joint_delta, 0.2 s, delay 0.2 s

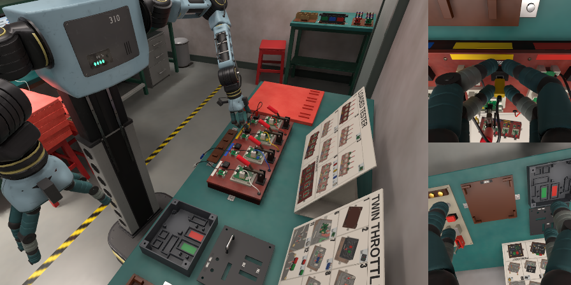R joints 79 79 -72 113 -89 97 123, 417 -359 339, 0 0 -100, 0 100 0, 112, tips 19 -66 131, 19 66 131, -19 66 131, -19 -66 131. L joints 58 85 -108 119 34 -42 -17, 346 373 73, 31 6 -95, -16 99 1, 3, tips 18 10 131, 19 -9 131, -19 -12 132, -19 12 132. Torso joints 838. Base. Camera 787 -400 707, -48 60 -64, 81 59 -5

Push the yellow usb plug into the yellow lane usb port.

R501498500498500501501500 L496487498484500506502499t500500500i500499500m500521490r500478490 B500500500
